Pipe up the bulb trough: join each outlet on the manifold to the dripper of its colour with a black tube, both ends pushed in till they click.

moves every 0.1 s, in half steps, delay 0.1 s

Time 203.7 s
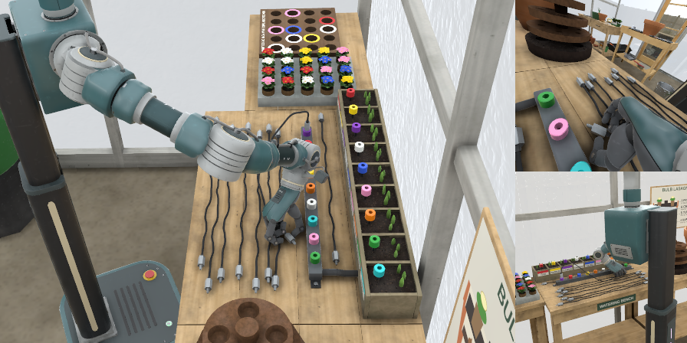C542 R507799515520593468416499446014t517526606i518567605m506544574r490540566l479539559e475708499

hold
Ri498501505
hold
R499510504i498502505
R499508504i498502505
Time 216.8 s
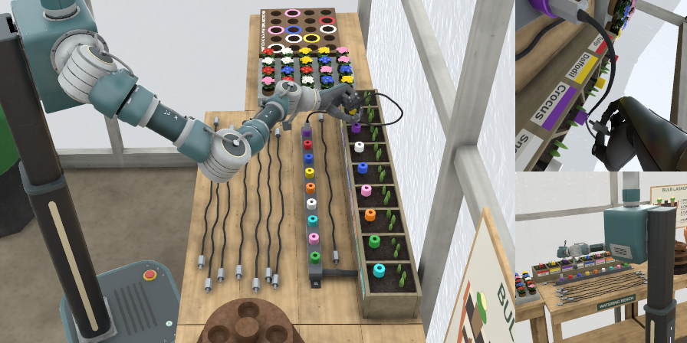C542 R562762593585528456544507590003t518534605i520559608m506546562r489544555l478542550e471729521

R496508501
R498508500
R498510500
R496510501t502508496i501490494m500499501r500500501
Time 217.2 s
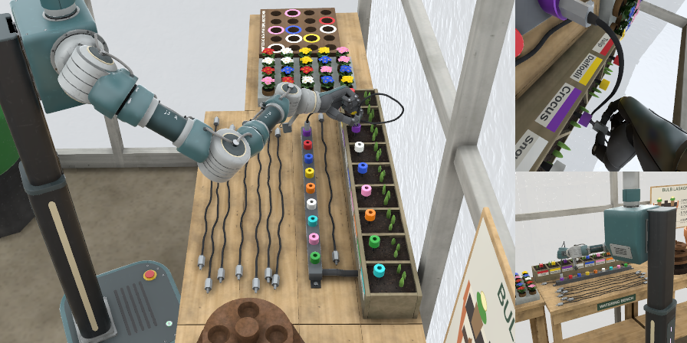C542 R562763593585528456544508589003t518534605i519559608m506546562r489544555l478542550e471730522

R496510501t502510495i501489493
Rt503512494i502487492
Rt503514493i503486492
R496506501498500500500t504516491i504484490
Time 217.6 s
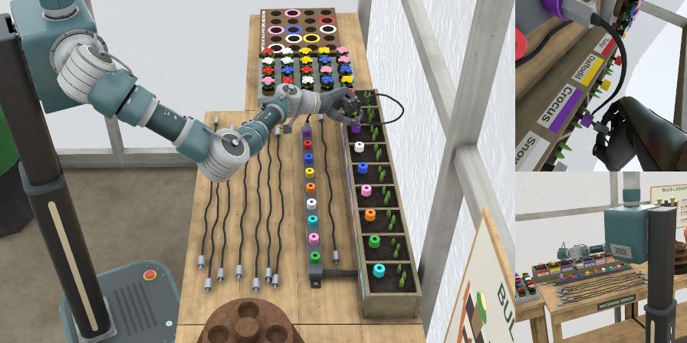C542 R562764593585528456544508589002t517535605i518559607m506545563r490543556l478542550e471730522

Rt504517491
Rt504518490i504482489
hold
hold
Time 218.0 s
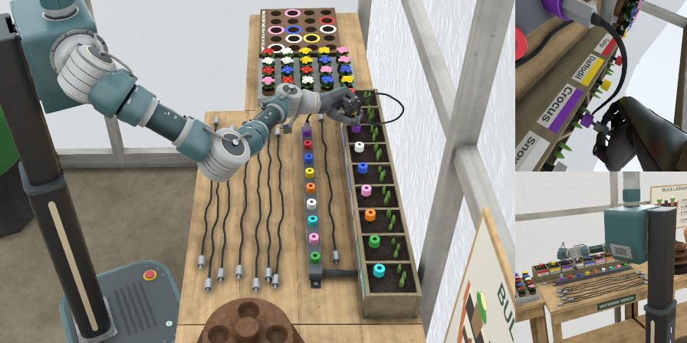C542 R562764593585528455544509589001t517535605i518558607m506545563r490543556l478542550e471730523

R496504499507500513500
R496504499516500525500t504516492i504484490
R494504499520500530500
R494502499520500532500t504515493i503484491
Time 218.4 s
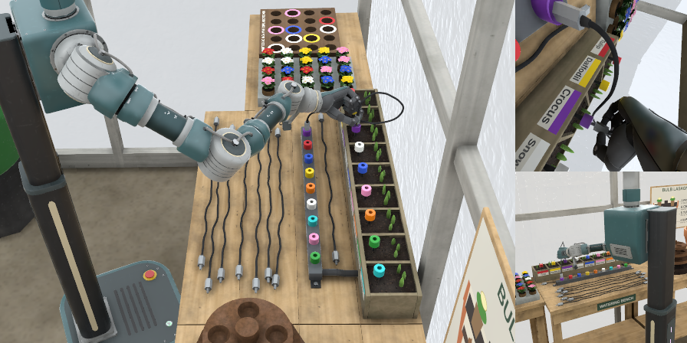C542 R562764593583534456544508590001t516535605i518558607m506545563r490543556l478542550e472729522

R492502502520500532500i503485491
R492502502522500532500
R490502502522500532500t503514493e512478491
R490500502520500532500
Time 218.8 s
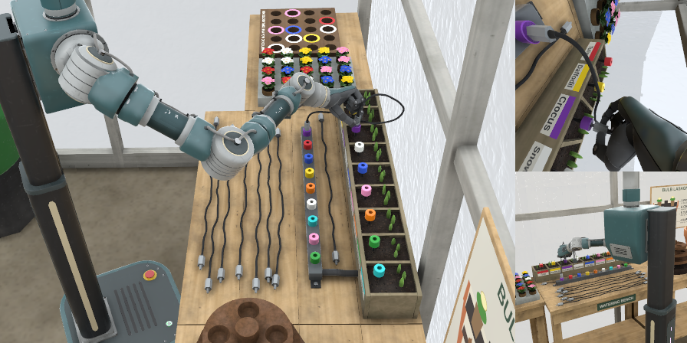C542 R561766593571560464543503590002t517535605i519559608m506545563r490543556l478542550e473726519

R489502505516500525500t502515492i503483489
R487504505511500518500
R486508503
R488512503
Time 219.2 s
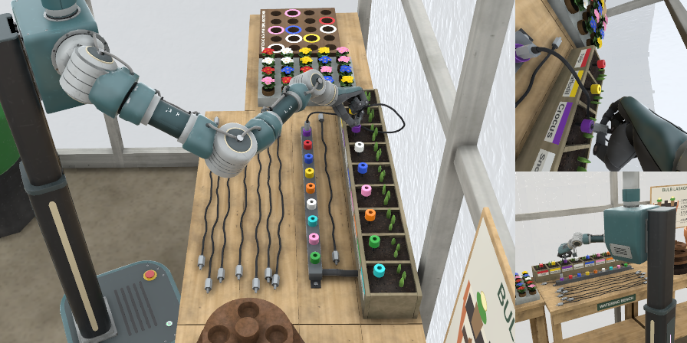C542 R561766593559575471544500590002t516535606i518559609m506545563r490543556l478542550e475722518

R486516501500500502500
R486520501
hold
hold
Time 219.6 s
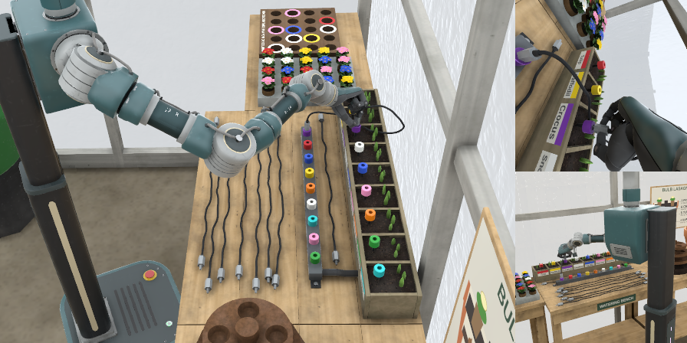C542 R560767593559576472544500590002t516535606i518560609m506545563r490543556l478542550e475723518

R490520500500500502500
R488526501502500501500
R488528501502500501500
R488532501502498501500
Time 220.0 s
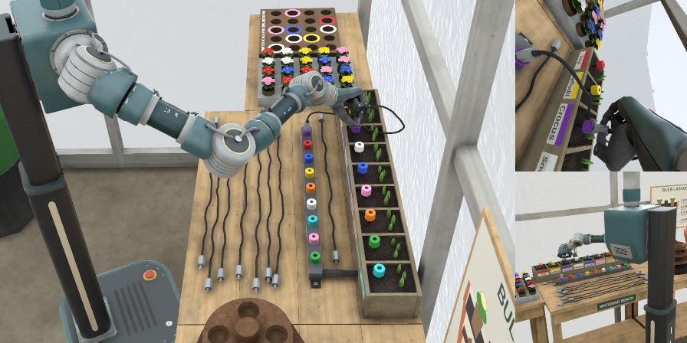C542 R560767593559576473544498590002t516535606i518560609m506545563r490543556l478542550e474723518

R490530500504500499500
R488534501
R488538501502500501500
R490534500
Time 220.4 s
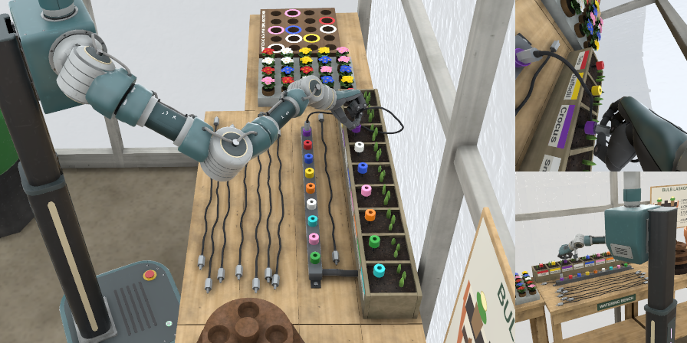C542 R560769593561576475544494590002t515535606i518560609m506545562r490544556l478542550e473725517

R489534498500500502500
hold
hold
R494518499
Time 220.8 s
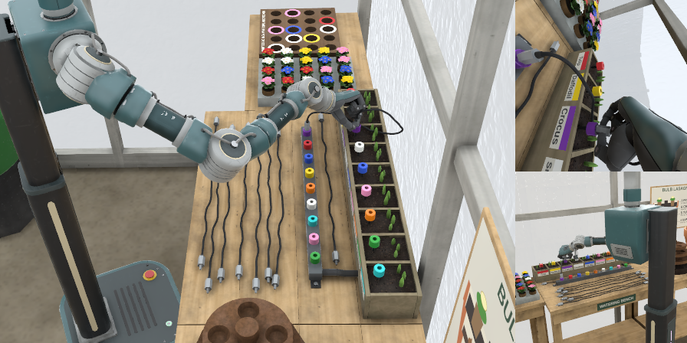C542 R560769593561575477544492590003t514535606i518559609m506545562r490544556l478542550e473726517

R496502501
R498494500
R496490501
hold
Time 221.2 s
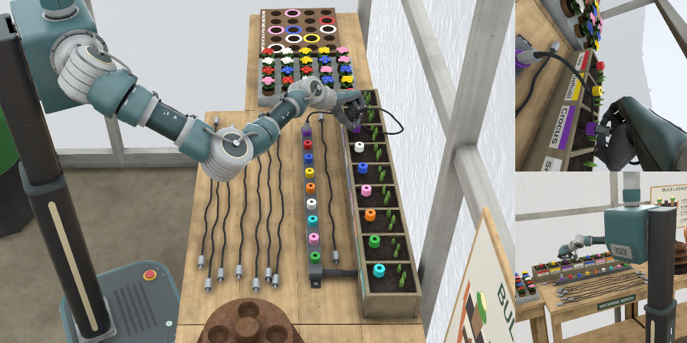C542 R560769593560576476544494590003t515534606i518559609m506545563r490544556l478542550e473725517

R494490501
hold
hold
hold
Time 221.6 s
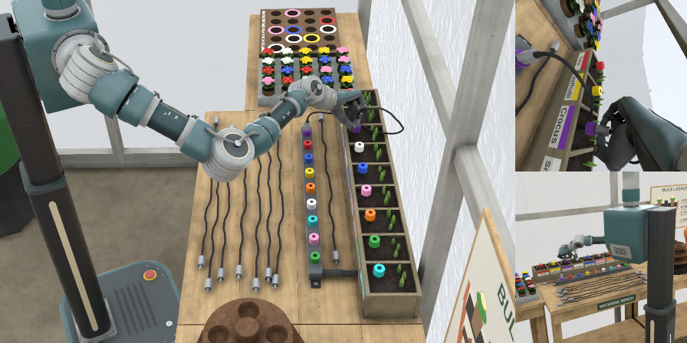C542 R560769593560576476544494590002t516534606i518559609m506545563r490544556l478542550e473725516

hold
R496490501
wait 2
Rt503514492i503485490m500500501r500499501l500500501
Rt502505498i501494495m500499505r500498504l501499503
Rt501496501i499505498m500499509r500498507l501498507
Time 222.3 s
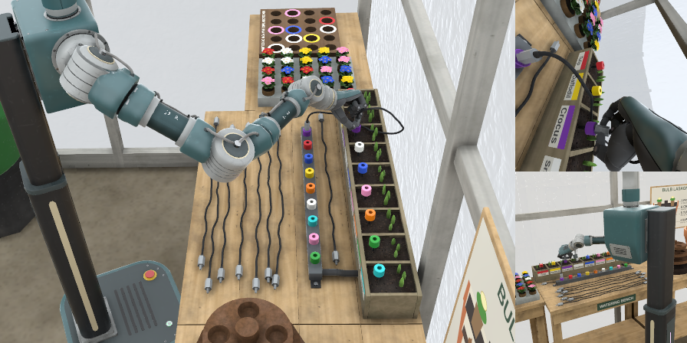C542 R560768593560576476544494590002t516535606i518559609m506545563r490543556l478542550e473725516

Rt501492500i499508498m500501508r500498508l501498505
Rt500491500i499509499m500500504r500499507
Ri499506500m500500502r500499505l500500502
Rt500498500i499502500m500499503r500500504l500500502
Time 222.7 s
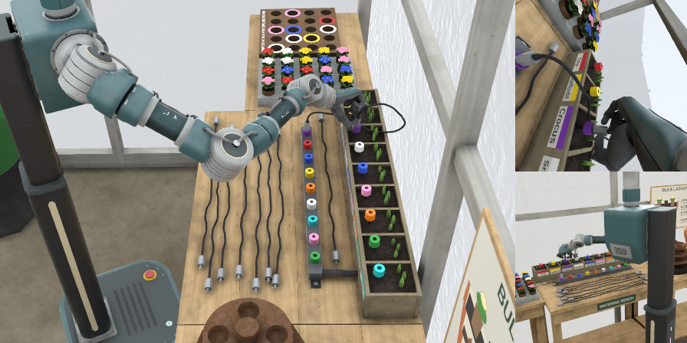C542 R560767593560576476544493590012t517528607i518566607m506545572r490540564l479540556e473724516

Ri500499500r500500504
R494496501l500500502
R488488503
R483482506r500500501
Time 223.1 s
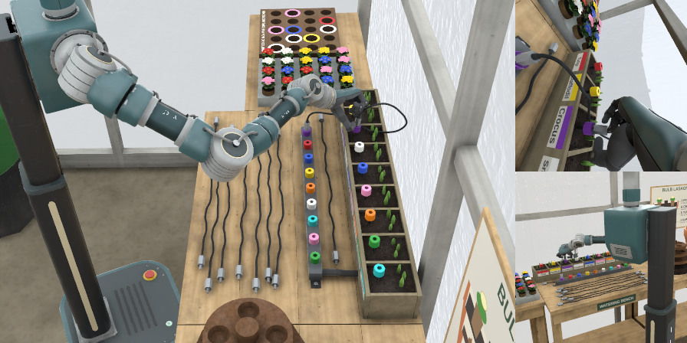C542 R560767593560576476544493590015t517526607i517568607m506543574r490540568l478540559e473724516

R482478509l501499500
R470470511r500500498
R453458518
R440450523r500500498
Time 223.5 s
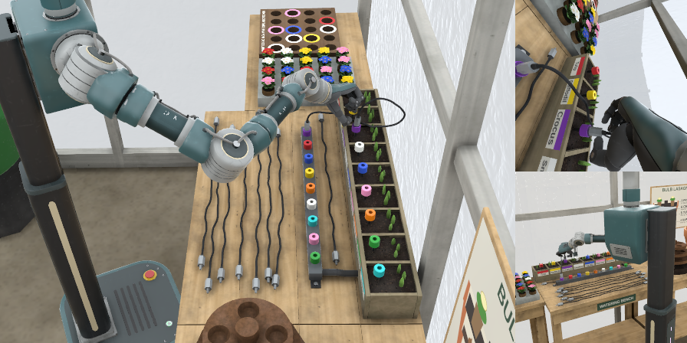C542 R556763595560576476544493590014t517526607i517568607m506543574r490540569l479539559e473724515

R432448525
R445458520r500500499
R472478511
R493494504
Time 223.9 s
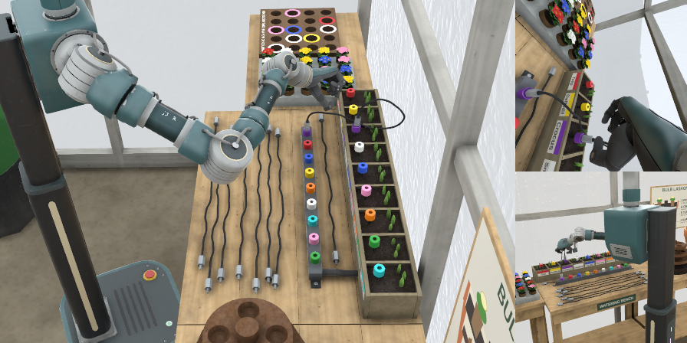C542 R545754599560576477544493590014t517526607i517568607m506543574r490540567l479539559e473724513

hold
hold
R477500506515514509500e499506502
R458502512528528520500
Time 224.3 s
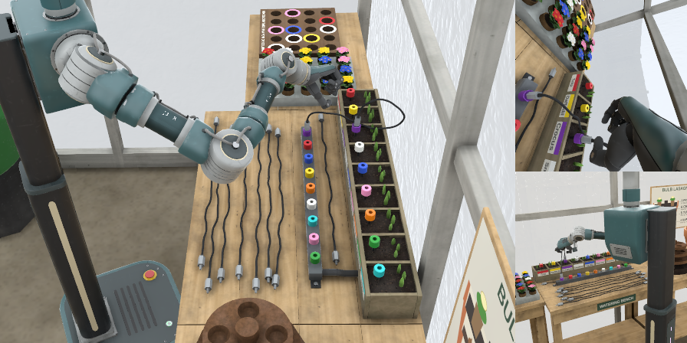C542 R543752599560576476544493590014t517526607i517568607m506543574r490540566l479539559e473723514

R450506516535536524500
R452514514535536524500
R458522512535536524500
R460530512533536525500
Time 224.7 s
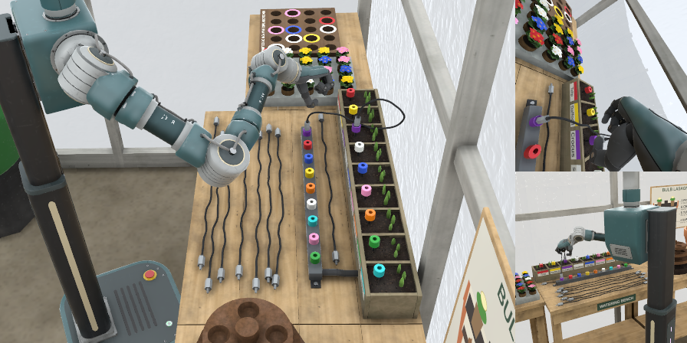C542 R534754602543589483565483574014t517526607i517568607m506543574r490540566l479539559e470729516

R463536509533536525500
R463538509533536525500
R464538511535538524500
R464538511534538522500
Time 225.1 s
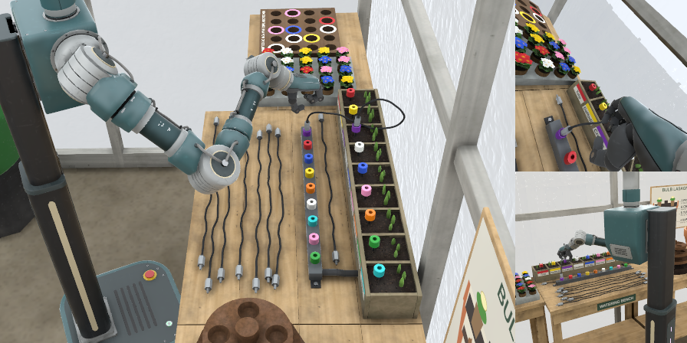C542 R525762605523597498585481550014t517526607i517568607m506543574r490540566l479539559e464738518

R462536511534536522500
R461534510533536525500
R460532512533536525500e457536509
R458530512532534523500e454534507
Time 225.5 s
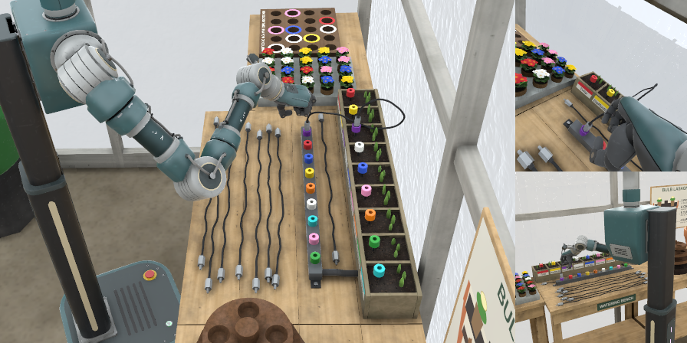C542 R518769608510598516596487524014t517526607i517568607m506543574r490540566l479539559e455747521

R460536512525526517500e454532505
R464544511517518510500e458528504
R469556510508510506500
R473558509
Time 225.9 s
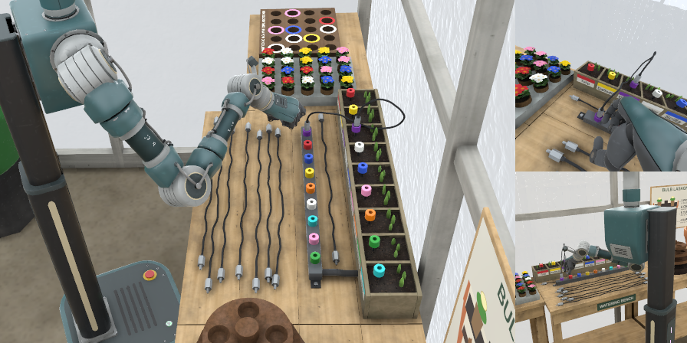C542 R509777611501593536600499500014t517526607i517568607m506543574r490540566l479539559e446754522

R483540506500500500500
hold
hold
hold
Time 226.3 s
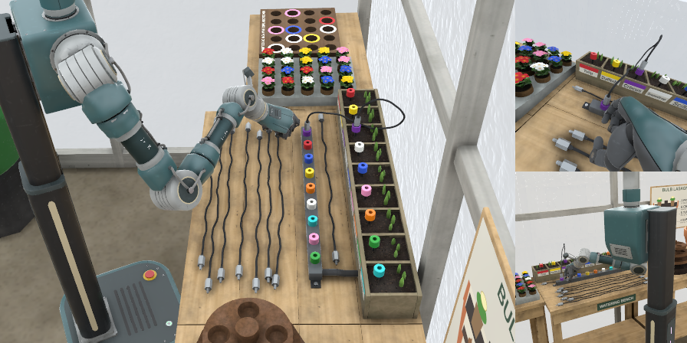C542 R505786612500593537600500498014t517526607i517568607m506543574r490540566l479539559e441756522

hold
hold
R498498500
hold
R498498500
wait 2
R498516519500490500500
R498532535500482500500
